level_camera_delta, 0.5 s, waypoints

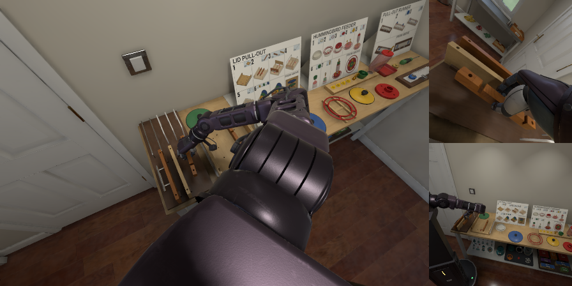R -110 651 324, 0 100 0, -95 0 -32, 11, tips 12 26 104, 20 49 106, 5 51 105, -8 34 49, -18 34 44. Base. Head -56 59. Camera 742, 0 86 51, 100 0 0

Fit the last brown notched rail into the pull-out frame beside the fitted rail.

R526468514496558492489t502514496i499493498m499495498r500502498l500501499 B500500500
